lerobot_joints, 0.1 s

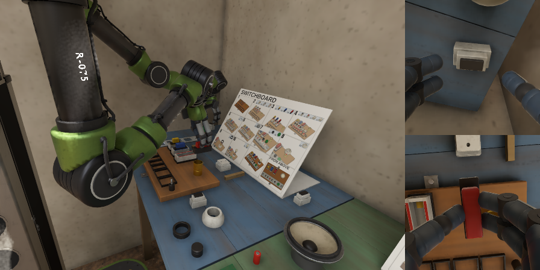R joints -25 -6 127 25 -91 121, 424 -39 944, 23 -8 -97, -7 -100 7, 9, tips 0 -14 144, 12 13 146, -12 12 147. L joints 5 42 48 -41 -86 -83, 718 348 882, 12 2 -99, -13 99 0, 57, tips 0 38 145, 12 -36 146, -12 -36 147. Torso joints 657. Base. Camera 73 -599 1226, 49 79 -36, 85 -52 3
{"right_j1.pos": -24.5, "right_j2.pos": -5.9, "right_j3.pos": 126.9, "right_j4.pos": 25.5, "right_j5.pos": -91.3, "right_j6.pos": 120.7, "right_grip.pos": 7, "right_thumb_x.pos": 0.0, "right_thumb_y.pos": -13.8, "right_thumb_z.pos": 144.2, "right_index_x.pos": 11.5, "right_index_y.pos": 13.0, "right_index_z.pos": 146.1, "right_middle_x.pos": -11.5, "right_middle_y.pos": 12.5, "right_middle_z.pos": 146.5, "left_j1.pos": 4.8, "left_j2.pos": 41.8, "left_j3.pos": 47.9, "left_j4.pos": -40.5, "left_j5.pos": -86.2, "left_j6.pos": -83.1, "left_grip.pos": 45, "left_thumb_x.pos": 0.0, "left_thumb_y.pos": 37.6, "left_thumb_z.pos": 145.4, "left_index_x.pos": 11.5, "left_index_y.pos": -36.1, "left_index_z.pos": 146.3, "left_middle_x.pos": -11.5, "left_middle_y.pos": -36.3, "left_middle_z.pos": 146.6, "t1.pos": 656.8, "forward.pos": 0.0, "left.pos": 0.0, "turn_left.pos": 0.0}

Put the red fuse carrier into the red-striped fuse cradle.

{"right_j1.pos": -36.7, "right_j2.pos": -3.7, "right_j3.pos": 123.3, "right_j4.pos": 18.3, "right_j5.pos": -86.1, "right_j6.pos": 130.6, "right_grip.pos": 0, "right_thumb_x.pos": 0.0, "right_thumb_y.pos": 12.4, "right_thumb_z.pos": 129.7, "right_index_x.pos": 11.5, "right_index_y.pos": -8.9, "right_index_z.pos": 135.2, "right_middle_x.pos": -11.5, "right_middle_y.pos": -11.5, "right_middle_z.pos": 134.5, "left_j1.pos": 4.8, "left_j2.pos": 41.8, "left_j3.pos": 47.9, "left_j4.pos": -40.5, "left_j5.pos": -86.2, "left_j6.pos": -83.1, "left_grip.pos": 45, "left_thumb_x.pos": 0.0, "left_thumb_y.pos": 37.9, "left_thumb_z.pos": 145.0, "left_index_x.pos": 11.5, "left_index_y.pos": -36.3, "left_index_z.pos": 146.3, "left_middle_x.pos": -11.5, "left_middle_y.pos": -36.6, "left_middle_z.pos": 146.6, "t1.pos": 656.8, "forward.pos": 0.2, "left.pos": -0.1, "turn_left.pos": 0.0}
